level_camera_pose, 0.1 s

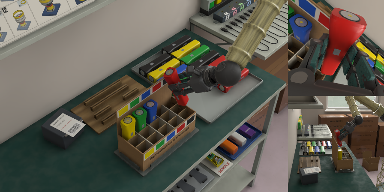R 117 1083 1197, -65 61 45, 43 -19 88, 39. Base. Camera 2108, -1 69 72, 100 1 0
R529771549435561545543481588039 B500500500

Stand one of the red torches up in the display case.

R524771547430548554557491582033
